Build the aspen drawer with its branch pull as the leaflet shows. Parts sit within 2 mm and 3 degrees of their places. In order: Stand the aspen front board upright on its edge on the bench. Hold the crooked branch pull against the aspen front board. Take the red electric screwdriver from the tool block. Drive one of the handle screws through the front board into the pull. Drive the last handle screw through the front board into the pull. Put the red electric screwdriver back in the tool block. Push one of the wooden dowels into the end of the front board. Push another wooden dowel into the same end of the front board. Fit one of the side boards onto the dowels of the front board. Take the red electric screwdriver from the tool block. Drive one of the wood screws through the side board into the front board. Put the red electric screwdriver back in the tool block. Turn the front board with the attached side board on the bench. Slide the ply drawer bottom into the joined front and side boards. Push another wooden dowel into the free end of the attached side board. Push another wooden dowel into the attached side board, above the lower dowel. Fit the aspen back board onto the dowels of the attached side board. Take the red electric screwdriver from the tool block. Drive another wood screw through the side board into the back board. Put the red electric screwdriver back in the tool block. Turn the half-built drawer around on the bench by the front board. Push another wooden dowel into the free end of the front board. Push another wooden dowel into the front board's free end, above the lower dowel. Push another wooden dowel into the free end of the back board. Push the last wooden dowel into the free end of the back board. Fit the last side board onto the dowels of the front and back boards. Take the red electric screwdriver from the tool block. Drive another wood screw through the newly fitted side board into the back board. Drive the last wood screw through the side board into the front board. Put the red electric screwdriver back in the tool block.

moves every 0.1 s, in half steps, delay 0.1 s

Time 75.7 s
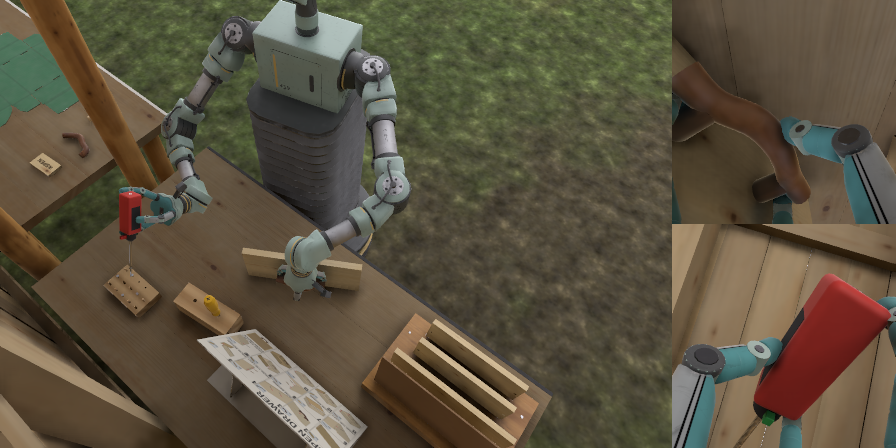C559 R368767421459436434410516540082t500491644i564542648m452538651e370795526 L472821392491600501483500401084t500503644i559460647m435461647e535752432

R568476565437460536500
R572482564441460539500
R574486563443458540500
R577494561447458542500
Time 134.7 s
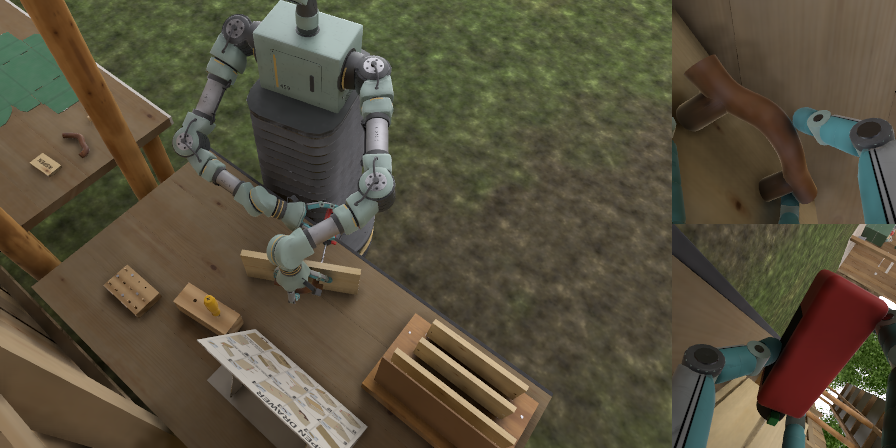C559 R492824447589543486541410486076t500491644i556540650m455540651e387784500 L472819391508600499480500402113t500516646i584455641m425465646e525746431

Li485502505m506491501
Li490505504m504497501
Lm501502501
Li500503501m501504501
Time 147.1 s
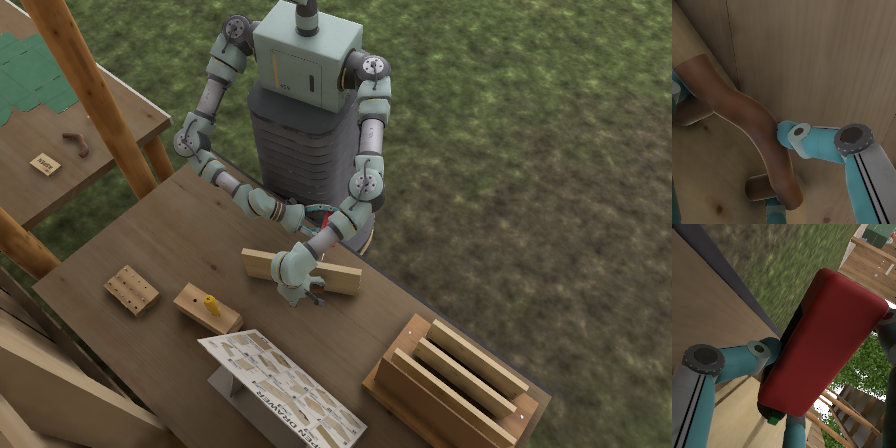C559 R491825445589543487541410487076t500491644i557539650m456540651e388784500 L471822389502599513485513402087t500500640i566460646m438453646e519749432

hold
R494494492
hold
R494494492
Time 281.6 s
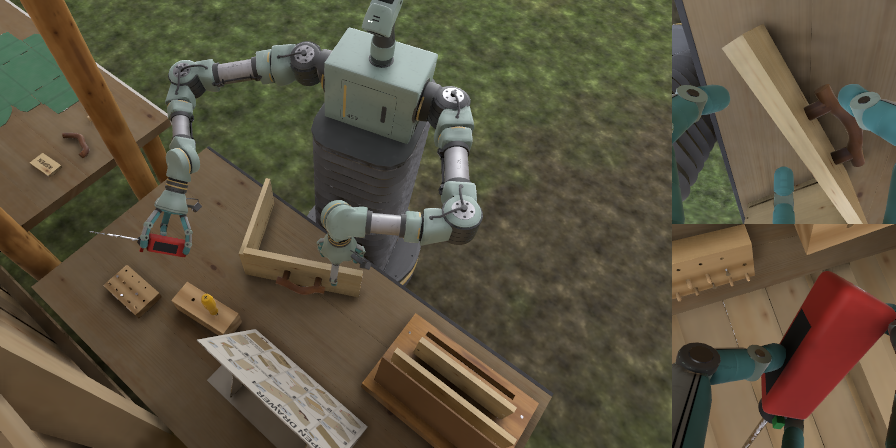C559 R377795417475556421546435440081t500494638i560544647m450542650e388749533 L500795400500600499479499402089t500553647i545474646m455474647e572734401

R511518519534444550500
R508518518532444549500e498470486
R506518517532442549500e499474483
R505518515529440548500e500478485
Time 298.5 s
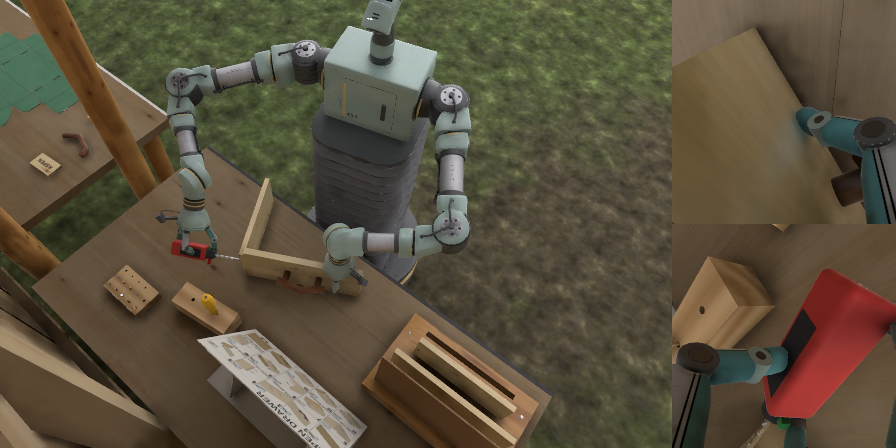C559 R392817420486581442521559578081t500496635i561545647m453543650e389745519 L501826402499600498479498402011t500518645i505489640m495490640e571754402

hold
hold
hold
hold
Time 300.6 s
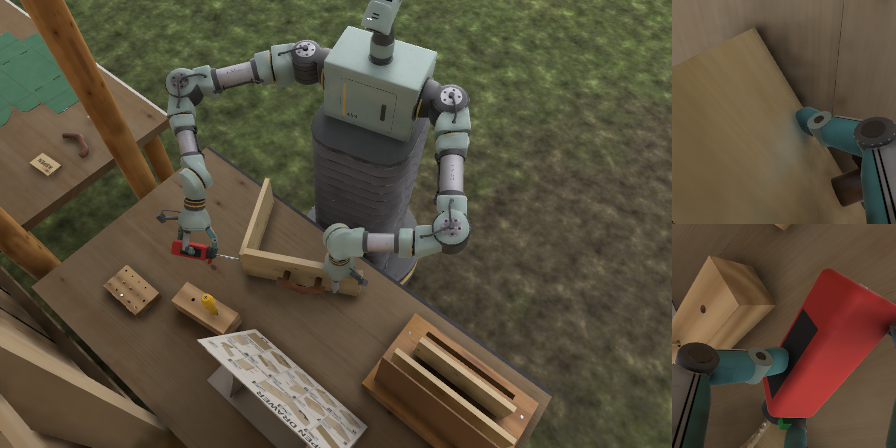C559 R392817420486580442521560577080t500496635i561546647m453544650e389745519 L501826402499600499479498402011t500518645i505489640m495489640e571754402

hold
hold
R530504493
hold
hold
hold
hold
R529502496
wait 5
R530504493
hold
hold
R526502495
R522502496
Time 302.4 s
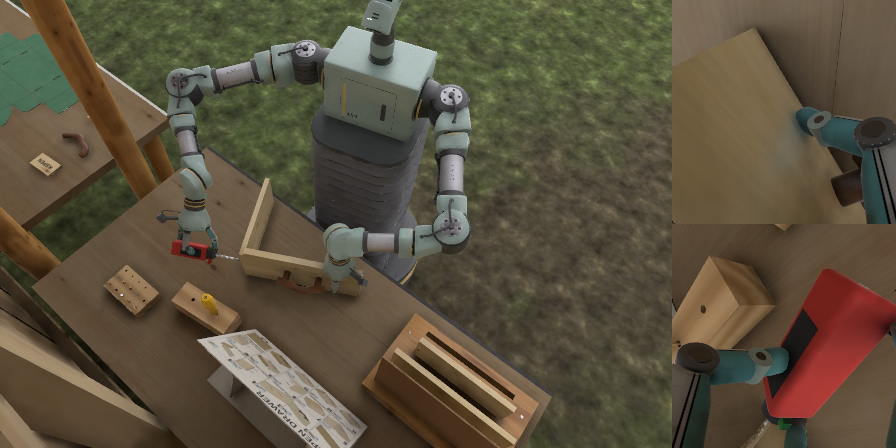C559 R392817420486580442521560577080t500496634i561546647m453544650e389745518 L501826402499600499479498402011t500518645i505489640m495489640e571754402

R516502497
R508500498
R496500500
R486498502504498500500
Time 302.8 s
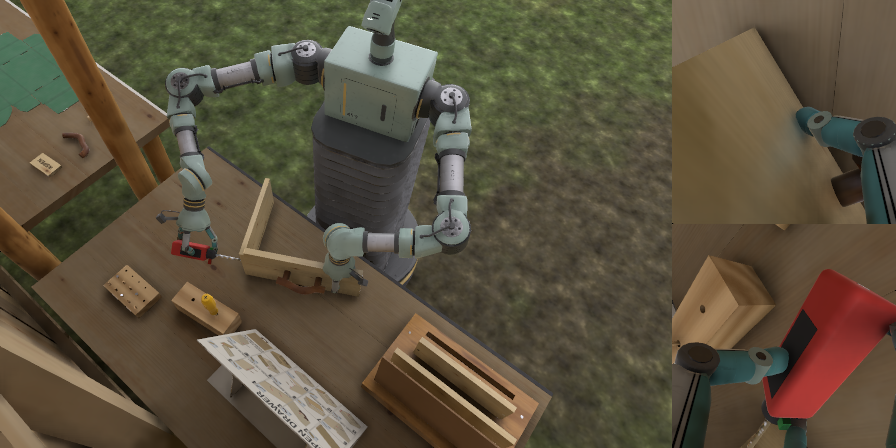C559 R392817420487581442521559578080t500496635i560546647m453544650e389745519 L501826402499600498479498402011t500518645i505489640m495490640e571754402

R470494503503498503500
R460488503502496508500
R459476497498490521500
R470460487495484533500
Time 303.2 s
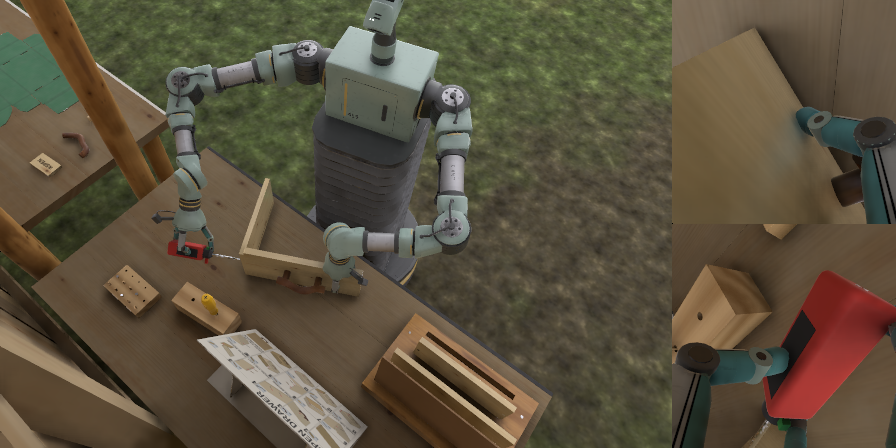C559 R388817420487581443519559579080t500496635i560546647m452544650e389745519 L501826403499600498479498402011t500518645i505489640m495490640e571754403

R486444474491476548500
R500432462489472558500
R510424456485468564500
R519422450484466567500
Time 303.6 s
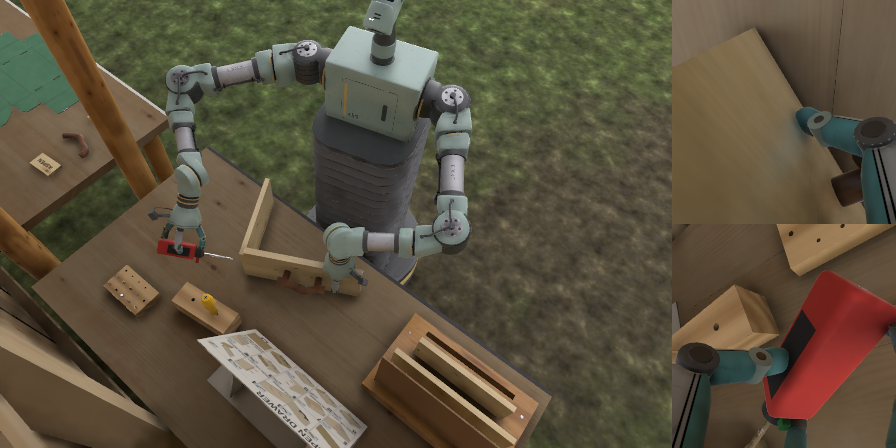C559 R385810417475574437496564577080t500496635i560546647m452544650e389744519 L501826403499600498479498402011t500518645i505489640m495490640e571754403

R524422447483466567500
R529424443481466568500
R532426441479466569500
R535428438478466567500
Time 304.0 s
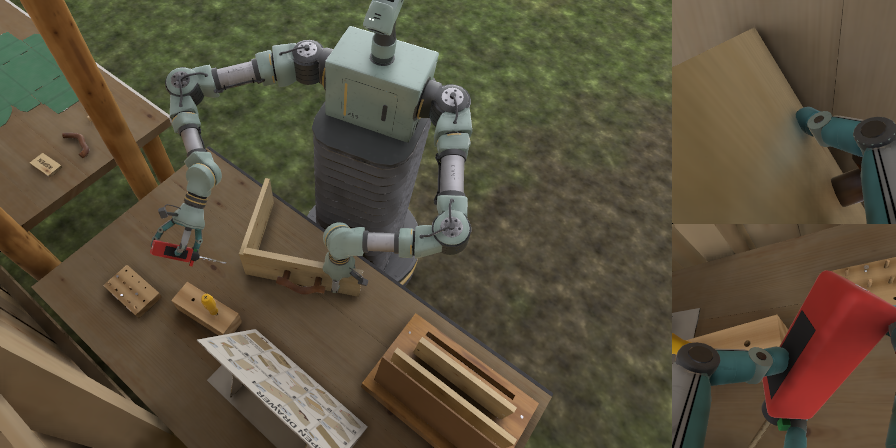C559 R387798409464557426461563567080t500496635i560546647m452544650e390744517 L501826403499600498479498402011t500518645i505489640m495490640e571754402

R539434436478466567500
R540436433479468569500
R543444432479468569500
R543448432481468568500
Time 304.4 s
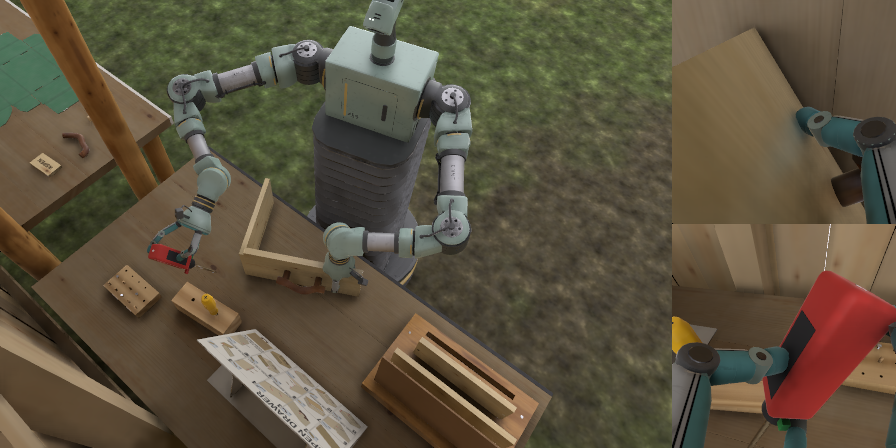C559 R393788399462535415430550552080t500496635i560546647m452544650e391746513 L501826403499600498479498402011t500518645i505489640m495490640e571754402

R545458431481468568500
R546464433481470568500
R544478438485472562500
R538490449488476554500
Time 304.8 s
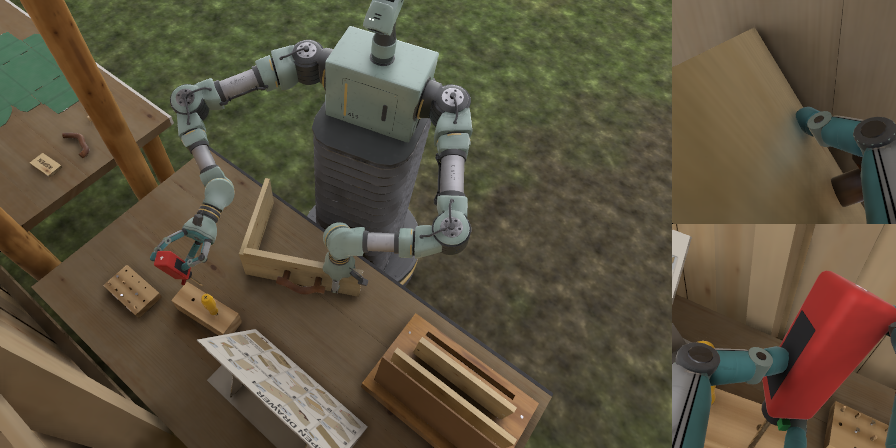C559 R399781389468514406410526535080t500496635i560546647m452544650e393749506 L501826403499600498479498402011t500518645i505489640m495490640e571754402

R527506463492484539500
R517518479
R508524490497496512500
R505520496
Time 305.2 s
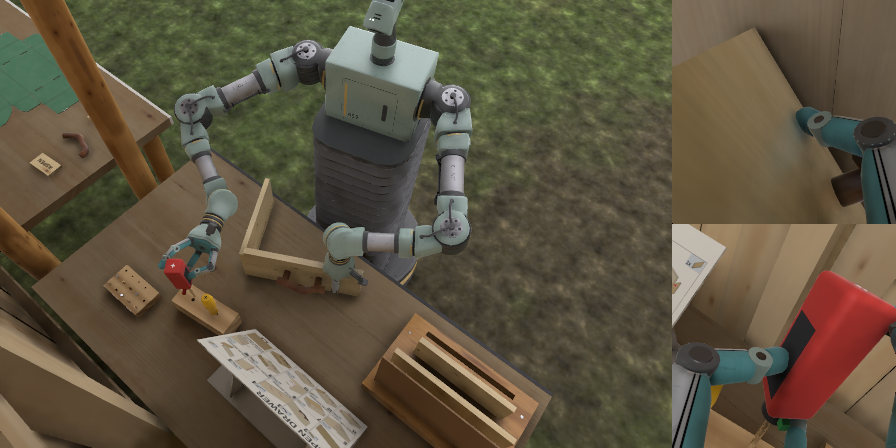C559 R403781383474503403404508526080t500496635i560546647m452544650e396753501 L501826403499600498479498402011t500518645i505489640m495490640e571754402

R501512497
hold
hold
hold
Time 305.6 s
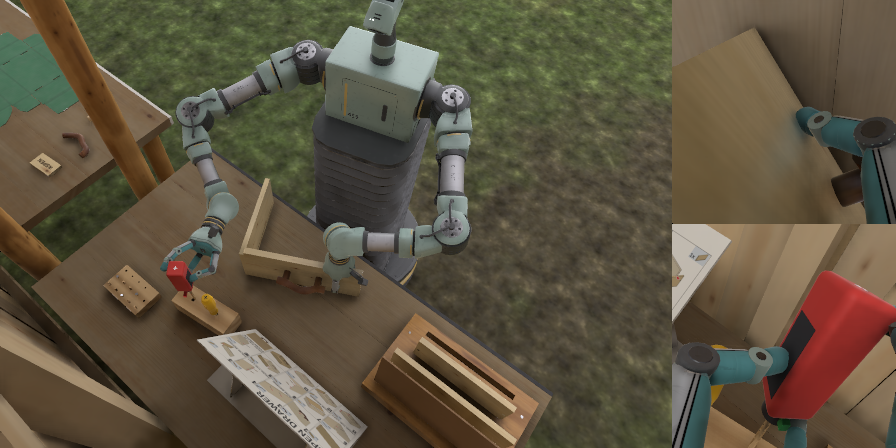C559 R403784383475502403404507525080t500496635i560546647m452544650e397755501 L501826403499600498479498402011t500518645i505489640m495490640e571754402

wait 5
R498498501
R496498502497500499500
R492498506
R488498508496500500500
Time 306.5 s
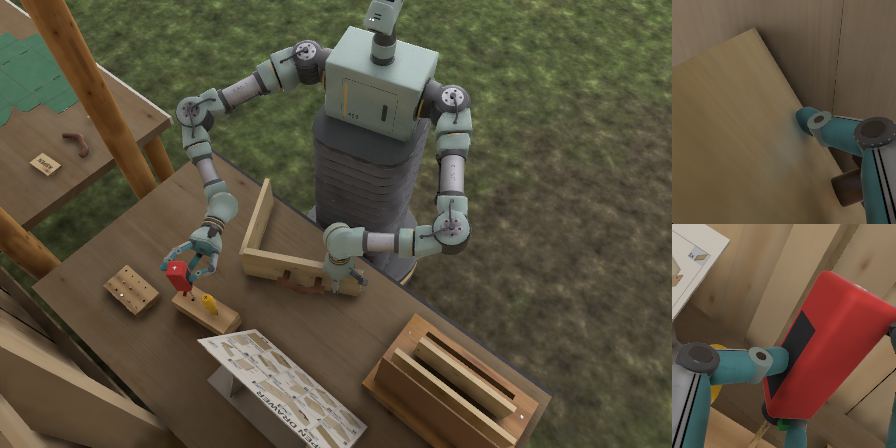C559 R403784383475502403404507525080t500496635i560546647m452544650e397755501 L501826403499600498479498402011t500518645i505489640m495490640e571754402

R488496508496500500500
R492496506
R495498504
R498498501498500501500
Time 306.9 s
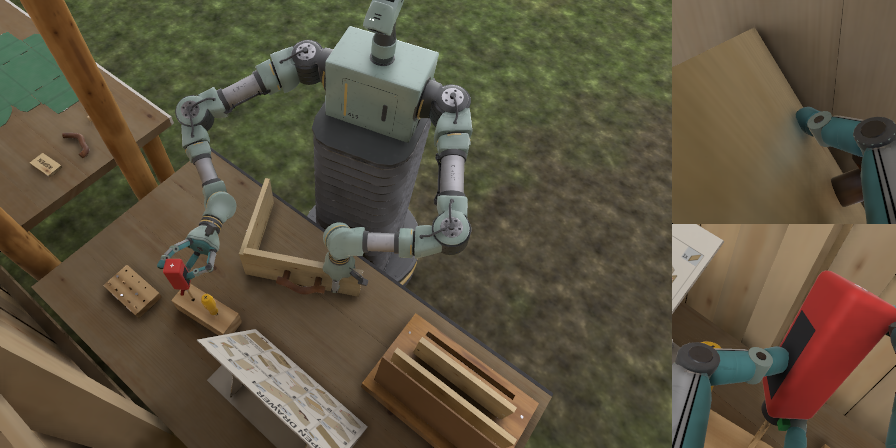C559 R401783384475500403404508525080t500496635i560546647m452544650e396756502 L501826403499600498479498402011t500518645i505489640m495490640e571754402

hold
hold
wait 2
R502500499
R504504498
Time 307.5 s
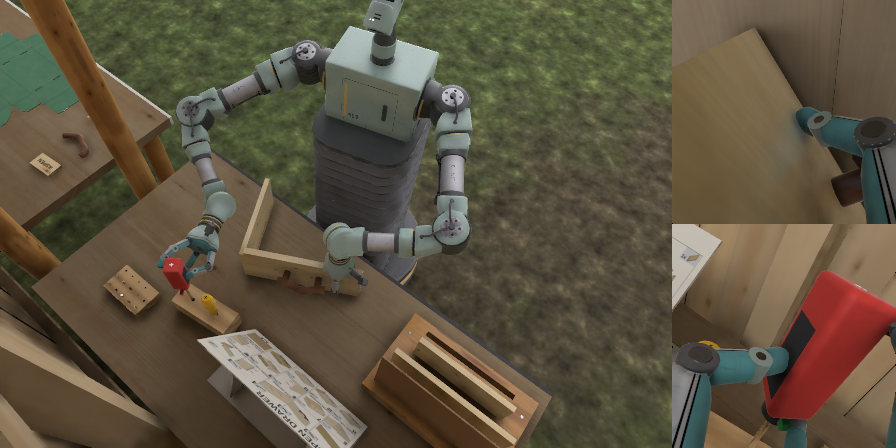C559 R401783384475499403404508525080t500496635i560546647m452544650e396757503 L501826403499600498479498402011t500518645i505489640m495490640e571754402

R504508498
R504512498
R502514499
R502514499501500502500
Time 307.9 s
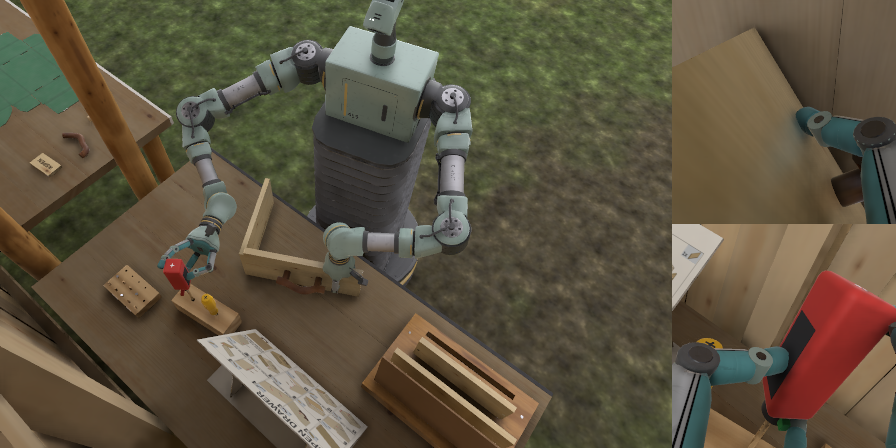C559 R401785384475499403404508525080t500496635i560546647m452544650e396757503 L501826403499600498479498402011t500518645i505489640m495490640e571754402

R502514499
R502514499
R502516499
R500516500
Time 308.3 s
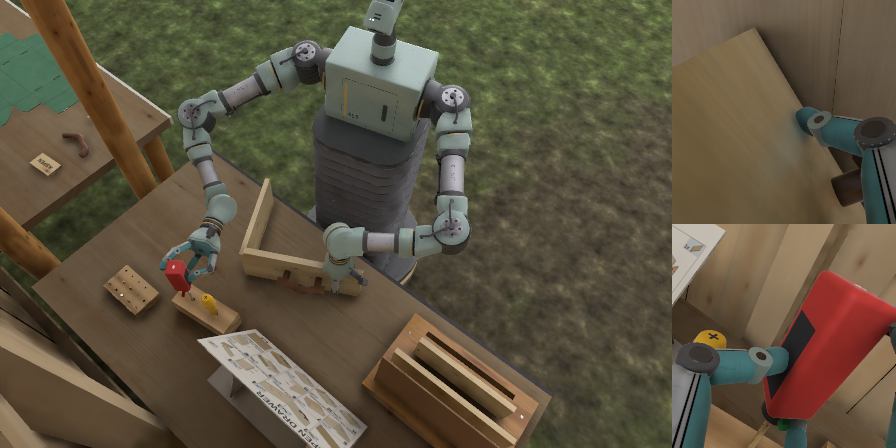C559 R401787384475499403404508525080t500496635i560546647m452544650e397759502 L501826403499600498479498402011t500518645i505489640m495490640e571754402

R502514499
R501514497
R501514497
R502516499
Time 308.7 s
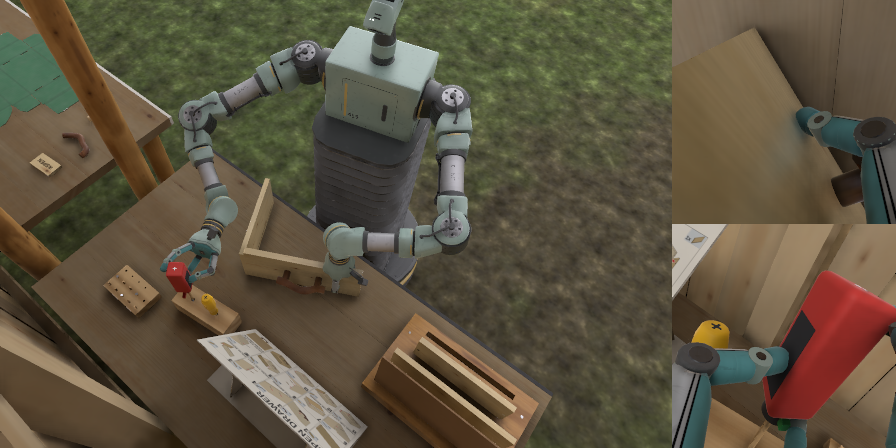C559 R401789385475499403404508525080t500496635i560546647m452544650e397760502 L501826403499600498479498402011t500518645i505489640m495490640e571754402

R502516499
R502516499
R501514497
R502514499
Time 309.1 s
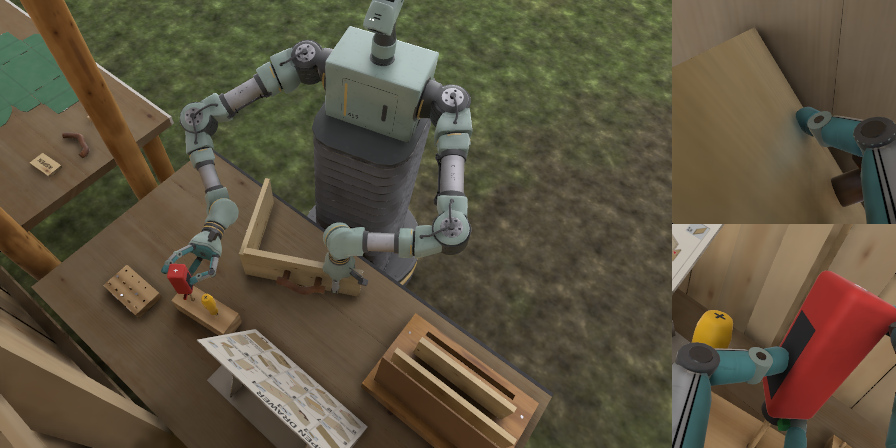C559 R401792385475499403404508525080t500496635i560546647m452544650e398762502 L501826403499600498479498402011t500518645i505489640m495490640e571754402

R502514499
R502516499
R502516499
R501516497
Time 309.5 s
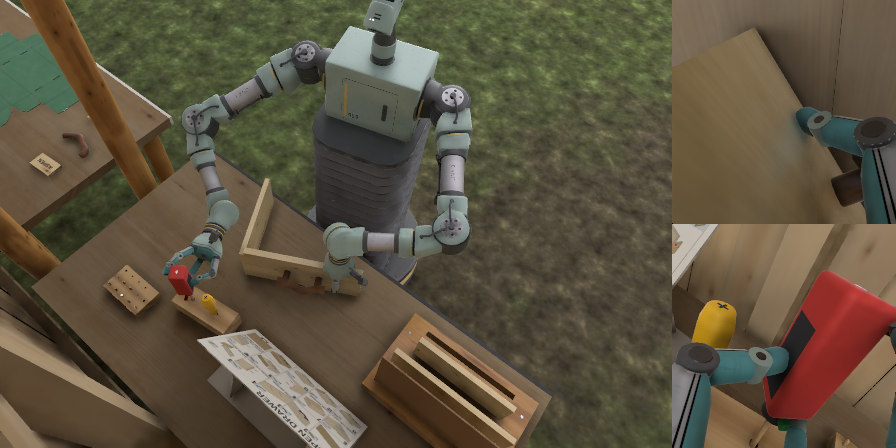C559 R401794385475499403404507525080t500496635i560546647m452544650e398763502 L501826403499600498479498402011t500518645i505489640m495490640e571754402

R501514497
R501514497
R502514499e505504491
R502516499
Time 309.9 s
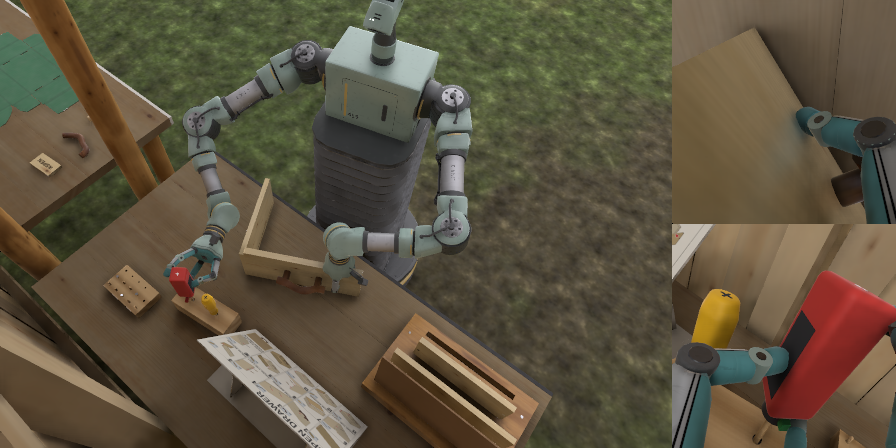C559 R401797384475499403404507525080t500496635i560546647m452545650e399765501 L501826403499600498479498402011t500518645i505489640m495490640e571754402

R502516499
R502514499
R502514499
R502512499
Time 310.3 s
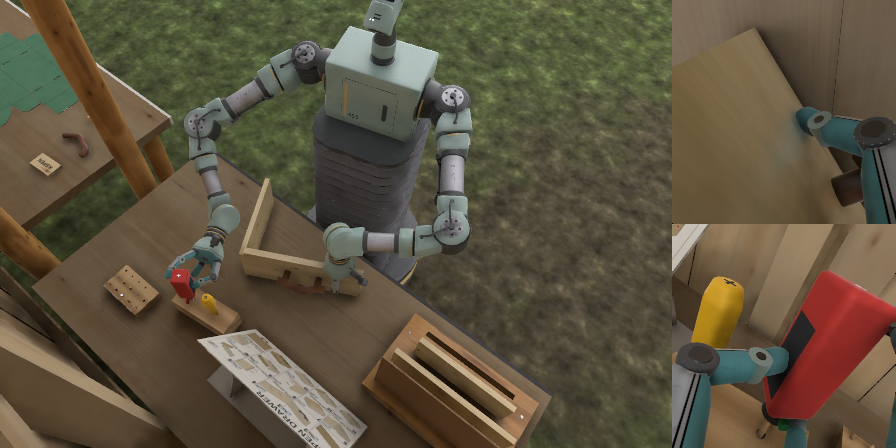C559 R401800385475499403404508525080t500496635i560546647m452544650e400766500 L501826403499600498479498402011t500518645i505489640m495490640e571754402

R501508497
hold
hold
hold
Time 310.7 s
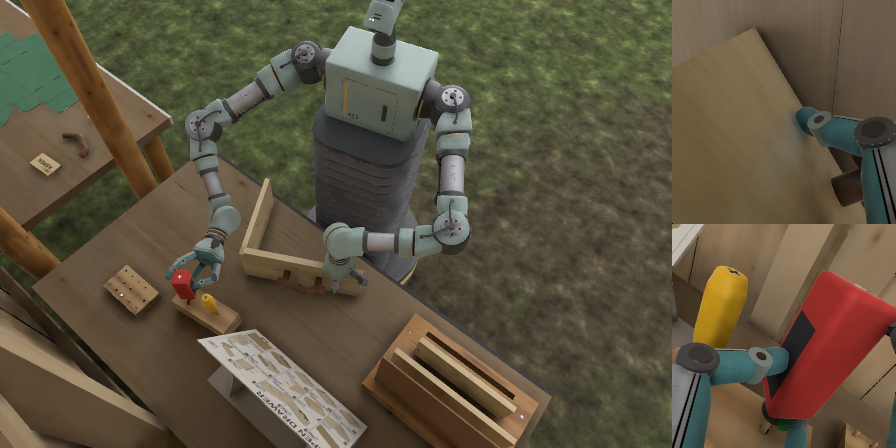C559 R401801385475499403404507525080t500496635i560546647m452545650e400767500 L501826403499600498479498402011t500518645i505489640m495490640e571754402

R502498499t500518484i496493504m507486503
Rt500489500i514505496m491501500
Rt500474504i518504495m490497501
Rt500474504i522502492m489494502
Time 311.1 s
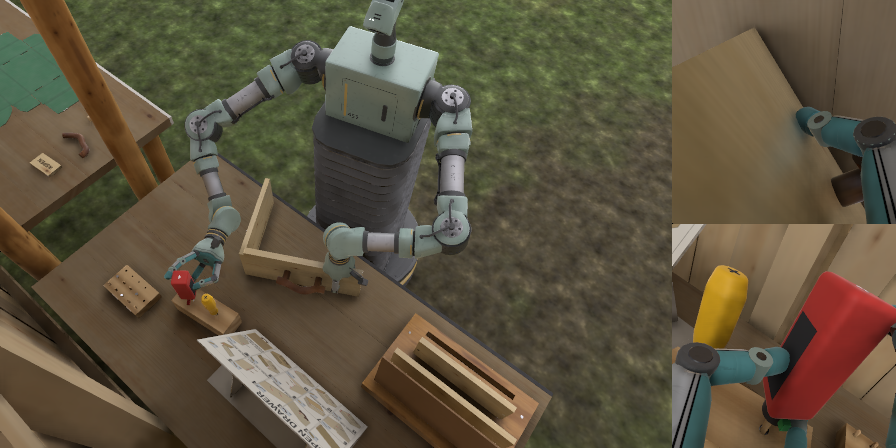C559 R401801384475499403404508525085t500496634i563549647m450546650e400767500 L501826403499600498479498402011t500518645i505489640m495490640e571754402

R502502499t500471505i514503494m489493501
Rt500493502i501502499m489495499
Rt500503501i493500502m484501494
Rt500510500i492499503m484507492
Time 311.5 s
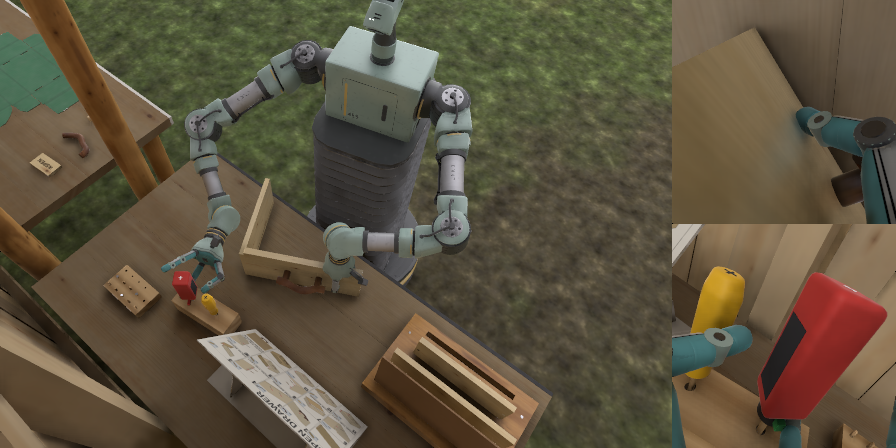C559 R401801385474499403404507526124t500464639i582552640m438544650e400767500 L501826403499600498479498402011t500518645i505489640m495490640e571754402

Rm488512491
Rt500499503i500498501m500504499
Rt500493505i502496500m505495502
Rt500491505i503496500m500494501
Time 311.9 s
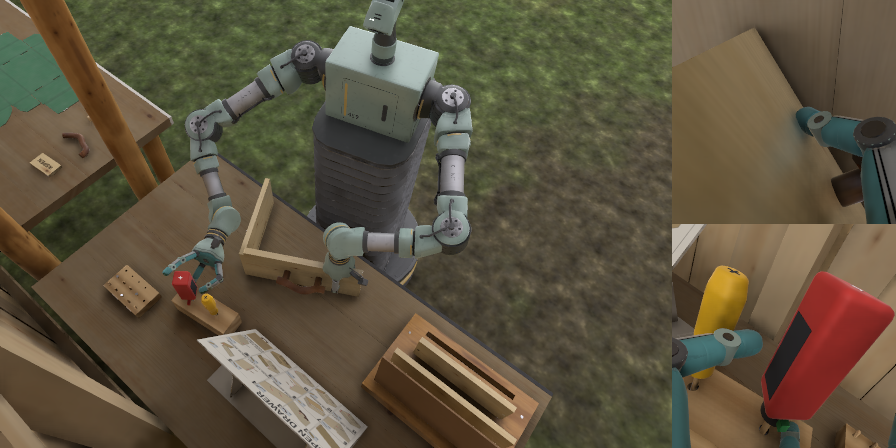C559 R401801384475499403404507525124t500473640i575551643m424552643e400767500 L501826403499600498479498402011t500518645i505489640m495490640e571754402

Rt500493504i502496500m499494500
Rm501495501
Rt500498502
R499500503t500499501 L505526502
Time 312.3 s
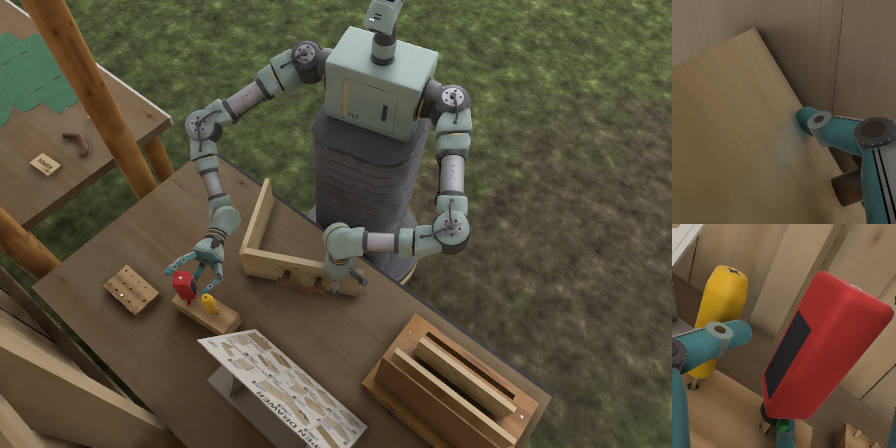C559 R401801385475499403404507525125t500464646i577546643m426544645e400767500 L501826403499600498479498402011t500518645i505489640m495490640e571754402

R498500505 L505522502504500498500
L504514500
Rm500499500 L504508500502500499500
R501498502 L504502500
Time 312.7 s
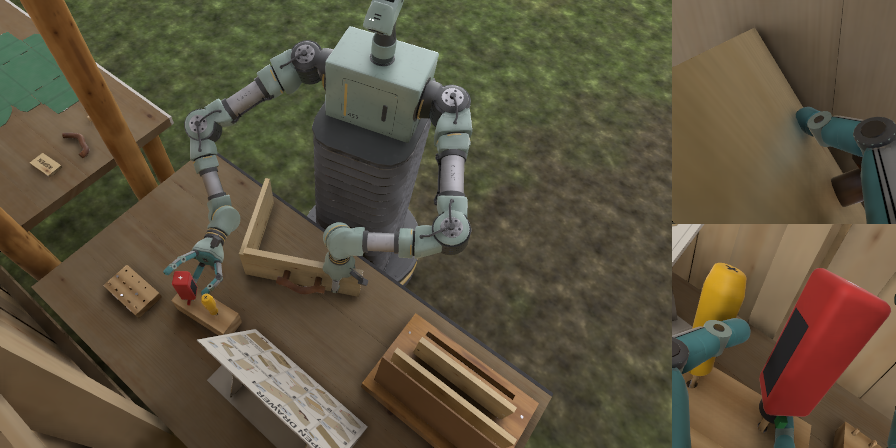C559 R401802385475499403404507525124t500463647i578545643m429542647e400767501 L501826403499600498479497402011t500518645i505489640m495490640e571754402

L504500500
L503498501
hold
hold
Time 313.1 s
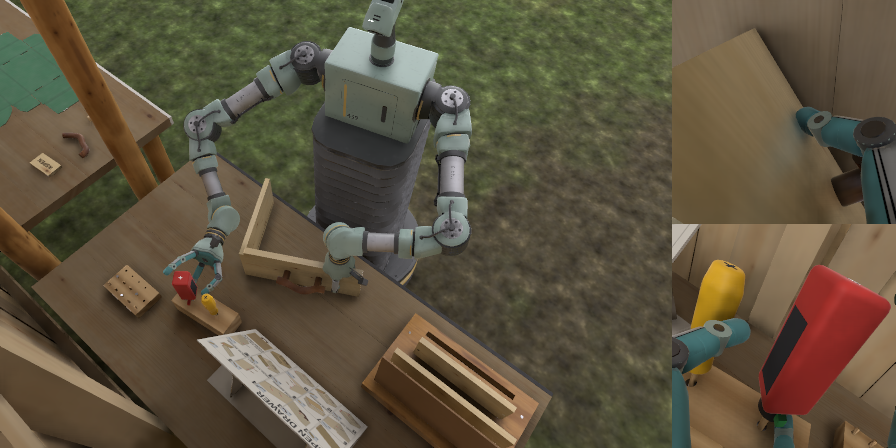C559 R400802385475500403404508525123t500463647i578545643m429541647e400767501 L501826403499600498479497402011t500518645i504489640m495490641e571754402

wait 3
R503496503
hold
R503494503
hold
hold
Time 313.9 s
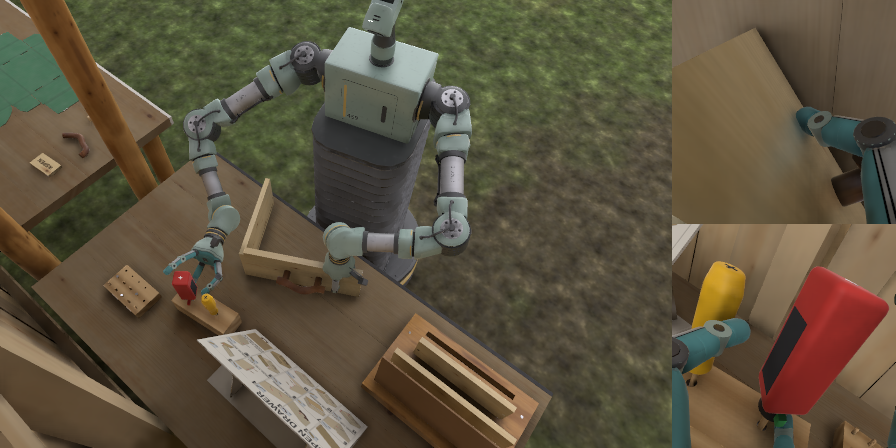C559 R401802385475500403404508525123t500463647i578545643m429541647e400767502 L501826403499600498479497402011t500518646i504490640m495490641e571754402

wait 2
R503498507 Lt500475486i480516483m520516482
R506498513 Lt500499500i499500500m501500500
R509498524 L503496501t500502500i501499500m499499500
R511498534 L504494500t500502499i502499500m498499500
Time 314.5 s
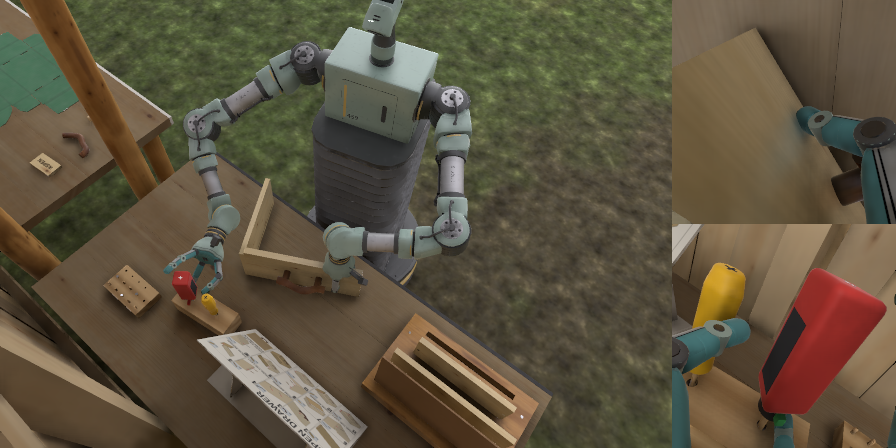C559 R401801386475500403404507525123t500463647i578545643m429541647e399766502 L501826403499600498479497402012t500519646i505490641m495490641e571754402

R515498551 L504486500500500500500t500503499i502499500m498499500
R520498561 L504474500t500507500i509497502m491497502
R520498572 L503454501t500518500i520492504m480492504
R524496575 L502430504t500523500i529489504m471489504
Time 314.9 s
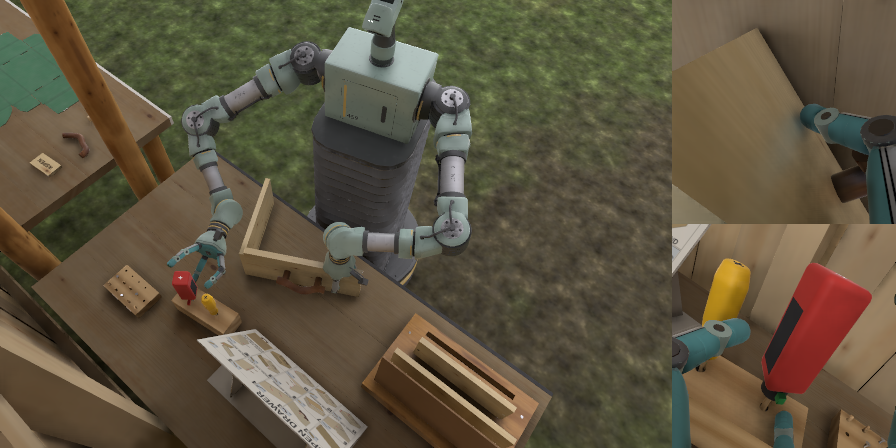C559 R402802392475500403404508525123t500463647i578545643m429541647e397766507 L501825402500600498478498402020t500524646i509487642m491488642e571753402

R519496566 L503408505t500524500i530488503m470488503
R515496552 L502390504i522491501
R511496533 L503382503m488495500
L503384503i506498500m494498500
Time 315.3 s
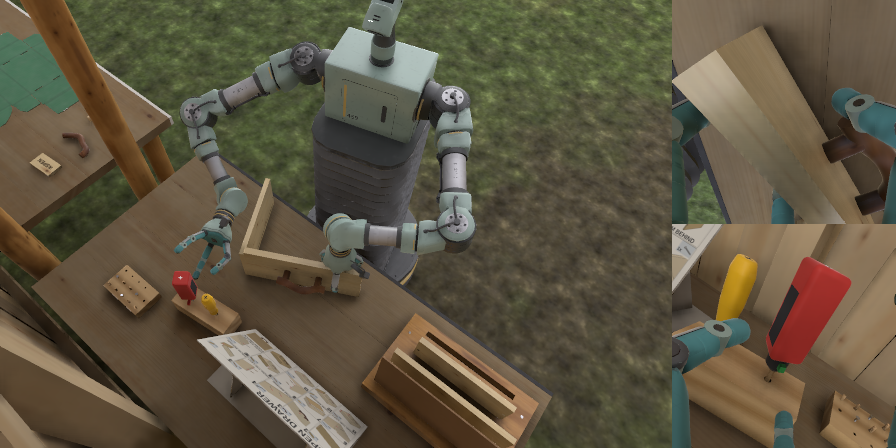C559 R405802402475500403404508525123t500463647i578545643m429541647e395767515 L501814403499600498479497402080t500550646i540476646m460476647e572746401

L503402503m497499500
L504424505
L503452503
L503472503
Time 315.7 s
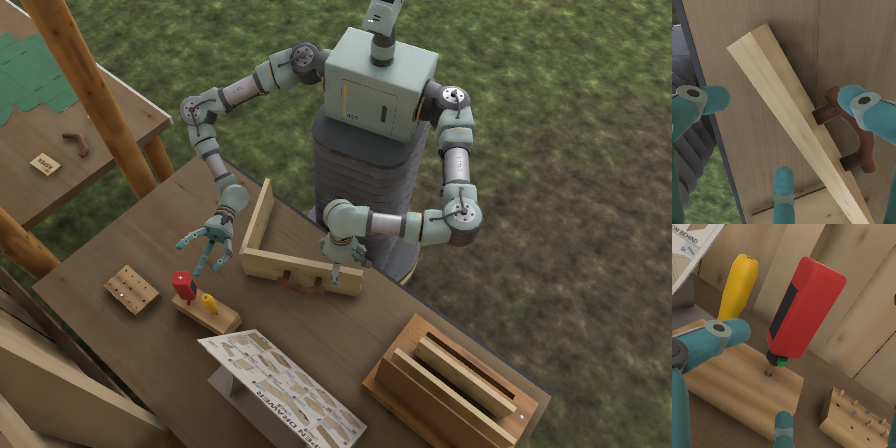C559 R406802404475500403404508525123t500463647i578545643m429541647e395766516 L501798403499600498479498402089t500552646i545474646m455474647e572736401

hold
hold
hold
hold
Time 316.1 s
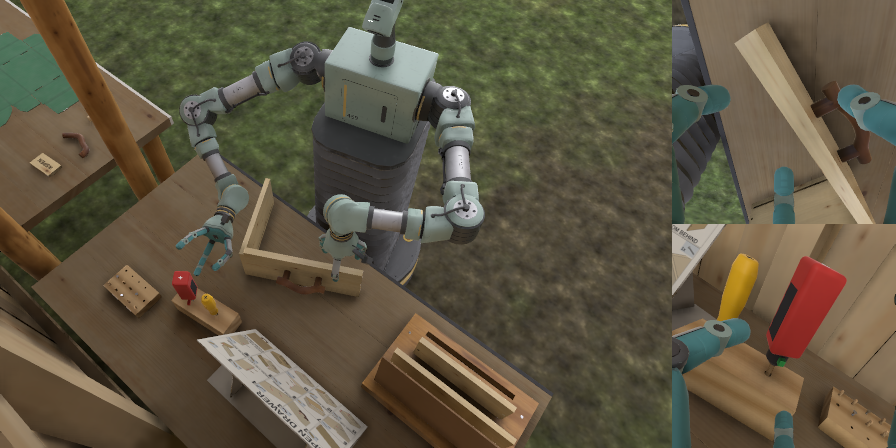C559 R406802404475500403404508525123t500463647i578545643m429541647e395767516 L502795403500600498478498402089t500552646i545474646m454474647e572734401

R503488507503504492500t500480500i486491504m507496500
R503476512506510484500t500484500i483490504m510494500
R505456520513520470500i485491503m509495500
R508440527518528459500t500496499i489493500m509495499
R515430533522532448500i490494500m509495500e486452498
